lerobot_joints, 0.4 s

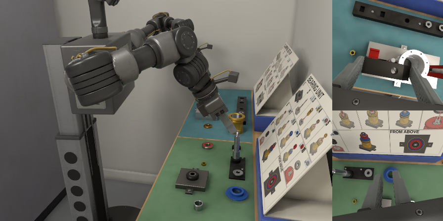R joints 117 65 -99 117 -75 -6 -45, 550 -399 244, 54 8 -84, 14 -99 0, 19. L joints 125 67 -119 130 -67 -11 -36, 489 388 181, 48 -7 -88, -13 -99 1, 80. Torso joints 738. Base. Camera 474 -1168 608, -13 92 -37, 99 13 -4
{"right_j1.pos": 116.9, "right_j2.pos": 64.9, "right_j3.pos": -99.1, "right_j4.pos": 117.4, "right_j5.pos": -74.8, "right_j6.pos": -6.1, "right_j7.pos": -45.3, "right_grip.pos": 17, "left_j1.pos": 125.0, "left_j2.pos": 67.0, "left_j3.pos": -118.5, "left_j4.pos": 130.4, "left_j5.pos": -67.4, "left_j6.pos": -10.6, "left_j7.pos": -36.4, "left_grip.pos": 73, "t1.pos": 737.9, "forward.pos": 0.0, "left.pos": 0.0, "turn_left.pos": 0.0}

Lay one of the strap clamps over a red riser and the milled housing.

{"right_j1.pos": 117.0, "right_j2.pos": 65.0, "right_j3.pos": -99.1, "right_j4.pos": 117.5, "right_j5.pos": -74.9, "right_j6.pos": -6.1, "right_j7.pos": -45.3, "right_grip.pos": 17, "left_j1.pos": 123.1, "left_j2.pos": 65.1, "left_j3.pos": -118.2, "left_j4.pos": 126.5, "left_j5.pos": -66.0, "left_j6.pos": -10.2, "left_j7.pos": -39.3, "left_grip.pos": 64, "t1.pos": 738.0, "forward.pos": 0.0, "left.pos": 0.0, "turn_left.pos": 0.0}
